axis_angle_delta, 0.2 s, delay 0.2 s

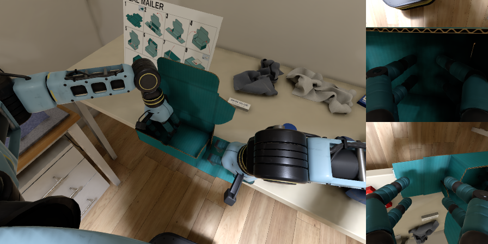R 354 -15 871, 34 21 -92, 10 96 26, 50, tips 19 -33 131, 19 33 131, -19 32 131, -19 -33 131. L 432 202 801, -3 -18 -98, 16 97 -19, 28, tips 19 21 130, 19 -23 131, -19 -23 131, -19 22 131. Base. Head 20 52. Camera 120 25 1304, 58 21 -79, 34 -94 0

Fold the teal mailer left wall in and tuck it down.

right position: -2.7 -3.5 -4.7; rotation: 0.61 0.78 0.15 19.3; gripper: 5.0; thumb: 0.0 0.0 0.0; index: 0.0 0.1 0.0; middle: 0.0 -0.1 0.0; ring: 0.0 0.0 0.0
left position: -0.1 0.0 -1.2; rotation: -0.86 0.49 -0.15 1.2; gripper: 3.8; thumb: 0.0 1.0 0.2; index: 0.0 0.0 0.0; middle: 0.0 -0.1 0.0; ring: 0.0 0.8 0.3
base: 0.0 0.0 0.0
